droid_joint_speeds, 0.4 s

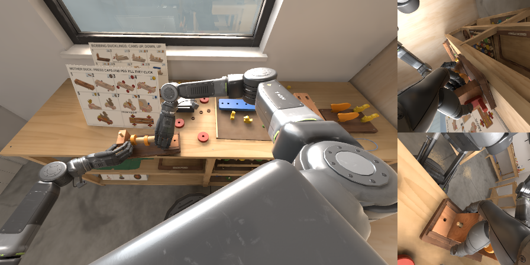R joints 76 31 -93 88 110 -68 -112, 426 -51 65, 28 24 -93, -88 45 -15, 83, tips 15 -2 125, 21 97 126, 4 95 125, -12 95 122, -27 93 108. L joints 23 46 -38 91 122 -52 -167, 468 138 62, 74 -60 -31, 65 75 9, 39, tips 15 -19 125, 21 -73 125, 4 -73 125, -13 -74 122, -28 -76 109. Torso joints 325. Base. Head -27 55. Camera 65 -32 604, 49 -26 -83, -46 -89 1

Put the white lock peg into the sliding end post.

[0.07, 0.23, 0.06, 0.21, 0.05, -0.10, 0.01, 0.14, 0.000, 0.000, 0.000, 0.000, 0.000, 0.000, 0.000, 0.000, 0.000, 0.000, 0.000, 0.000, 0.000, 0.000, 0.000, 0.00, 0.00, 0.00, 0.00, 0.00, 0.00, 0.00, 0.75, 0.000, 0.000, 0.000, 0.000, 0.000, 0.000, 0.000, 0.000, 0.000, 0.000, 0.000, 0.000, 0.000, 0.000, 0.000, 0.000, 0.000, 0.000, 0.000, 0.00, 0.00]
